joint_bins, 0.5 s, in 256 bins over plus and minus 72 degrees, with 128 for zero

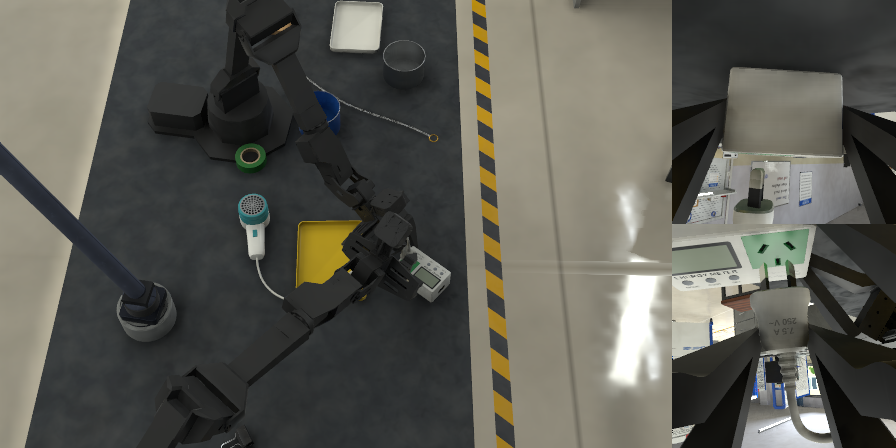R joints 58 54 46 6 24 -5, 451 162 94, 41 73 -55, -86 51 4, 23. L joints 39 17 128 20 -19 -14, 445 184 28, 68 -42 -60, 52 85 0, 55. Camera 516 -652 1454, -12 53 -84, 98 18 -3

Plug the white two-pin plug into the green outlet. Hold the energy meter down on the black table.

128 129 128 129 128 127 50 128 128 128 128 128 128 173
